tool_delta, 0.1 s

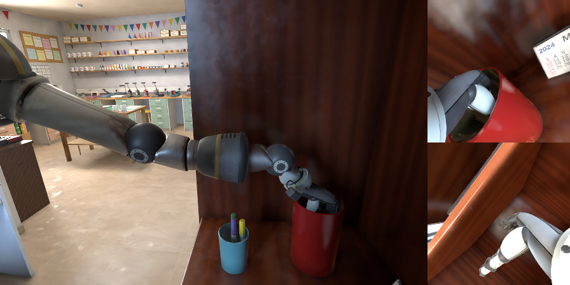R -78 -148 258, 58 -17 79, 76 -22 -61, 81, tips 13 -10 103, 18 89 104, 3 90 105, -11 90 102, -24 88 86. L 252 368 455, 8 100 -3, -100 8 -1, 7, tips 13 -25 104, 13 -51 106, 6 -38 53, -9 -36 47, -18 -35 43. Camera 497, -1 31 95, 100 4 0

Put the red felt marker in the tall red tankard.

L500500500500500500511t500508500i499491499m500501503r500501503l501502503
